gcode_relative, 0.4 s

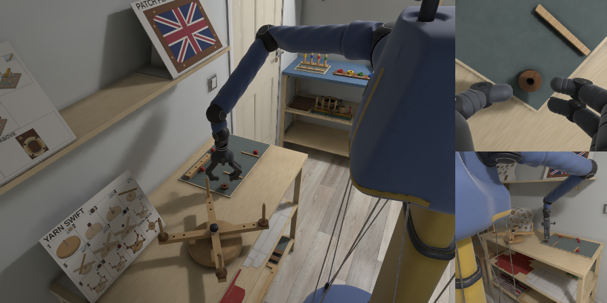R 695 -198 59, -1 -1 -100, -94 -35 1, 47, tips 0 -36 159, 15 34 160, -15 34 160. Base. Camera 282 994 1112, 25 -78 -58, -96 -28 -4

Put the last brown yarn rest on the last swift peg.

G91 G1 X1.4 Y4.2 Z-33.6
